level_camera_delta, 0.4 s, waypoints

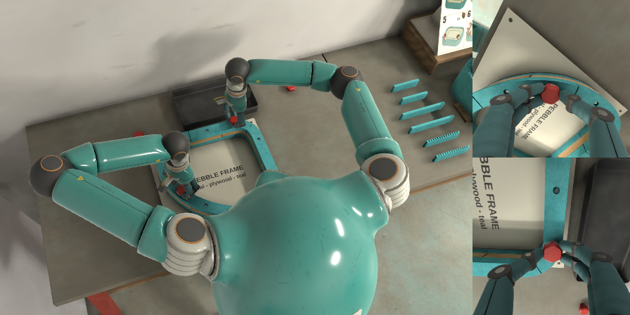R 43 1227 874, 0 100 0, -42 0 91, 23, tips 0 -20 145, 12 20 147, -12 20 147. L -111 1226 623, 0 100 0, -82 0 58, 22, tips 0 20 145, 12 -19 146, -12 -19 146. Base. Camera 1325, 3 86 51, 100 -4 0

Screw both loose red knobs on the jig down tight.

R498500501500606500485t500521491i500483494m500483494 L501500501501607500485t500480491i500516494m500517494 B500500500
